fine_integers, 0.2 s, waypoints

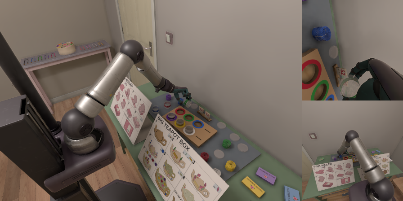R 686 107 131, 18 -68 -71, 97 25 0, 43, tips 15 17 124, 24 75 126, 6 75 125, -10 41 56, -22 41 51. Base. Camera 113 -509 816, 36 70 -62, 86 -50 -7
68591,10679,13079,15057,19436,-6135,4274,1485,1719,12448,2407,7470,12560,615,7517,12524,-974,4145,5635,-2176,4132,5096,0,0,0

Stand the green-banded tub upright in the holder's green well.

68603,10697,13267,15060,19433,-6163,2830,1530,3133,12244,2264,6821,12458,603,6931,12423,-1029,4252,5580,-2144,4138,5068,-7,3,0
